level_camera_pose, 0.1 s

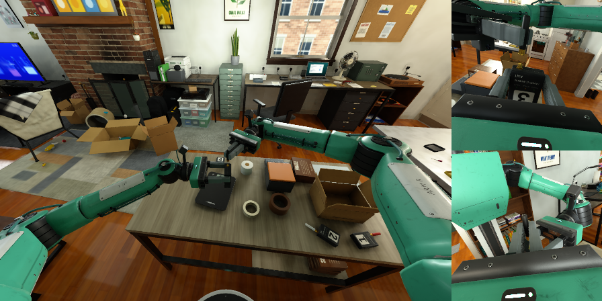R 12 340 380, -61 0 -79, -79 2 61, 9. L 4 404 359, 100 0 -1, -1 0 -100, 54. Base. Head 0 40. Camera 709, 0 65 76, 100 0 0
R503585345439500421421502561009 L501601340600500499499500400054 B500500500 E500500

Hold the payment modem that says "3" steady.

R503587344439501421421502561006 L501601340600500499499500400044 E501500
